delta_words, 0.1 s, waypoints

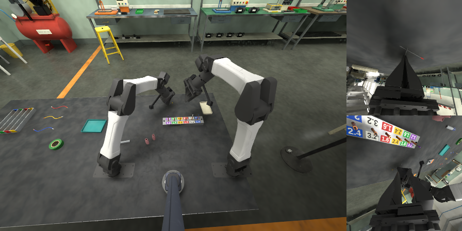R 85 474 481, -60 80 6, -67 -46 -59, 26. L -42 625 598, 43 86 26, -51 -1 86, 1. Head 0 52. Camera 638, 0 79 62, 100 0 0

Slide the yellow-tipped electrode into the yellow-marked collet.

R up 2 away 2 tipleft 1 L up 14 near 4 tipaway 0 close 1 E500498
